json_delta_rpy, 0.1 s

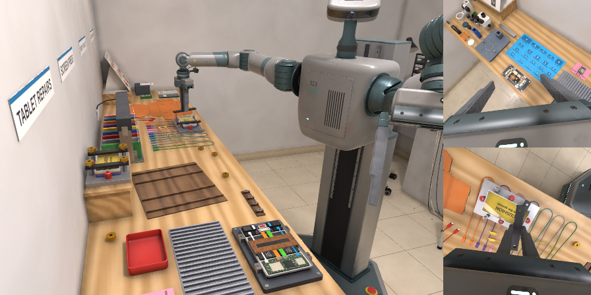R 236 -819 873, 0 1 -100, -1 100 1, 21. L 576 538 1104, 41 25 -88, 52 -85 0, 128. Base. Camera 1042 697 1361, -53 -76 -39, -82 57 1

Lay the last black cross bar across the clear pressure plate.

{"right": {"position": {"x": -9.2, "y": -17.3, "z": -1.7}, "rotation": {"roll": 0.1, "pitch": 0.1, "yaw": -3.1}, "grip": 0.10}}
